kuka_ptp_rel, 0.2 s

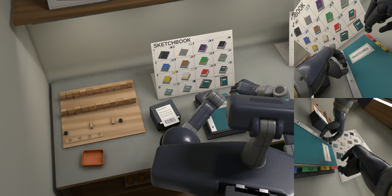R joints 2 49 -19 42 78 -61 -99, 659 27 97, 38 41 -83, 4 89 45, 9, tips 15 30 124, 15 64 126, 6 44 74, -10 40 66, -21 39 60. L joints 18 34 -46 83 -5 -84 53, 576 152 63, 0 -1 -100, -91 -42 0, 22, tips 15 -29 125, 24 -65 125, 6 -65 125, -10 -41 63, -22 -39 58. Torso joints 603. Base. Camera -494 141 1422, 61 18 -77, 23 -97 -4

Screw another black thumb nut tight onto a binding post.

R: PTP_REL {A1 0.00, A2 -0.03, A3 -0.02, A4 0.08, A5 -0.03, A6 0.01, A7 0.05}
L: PTP_REL {A1 -8.08, A2 3.39, A3 3.80, A4 -6.86, A5 -5.45, A6 -9.34, A7 18.12}
L: GRIP(22.1)
L: SET_ring({ring_x 0.0, ring_y 0.0, ring_z 1.2})
L: SET_little({little_x 0.2, little_y -0.3, little_z 1.0})
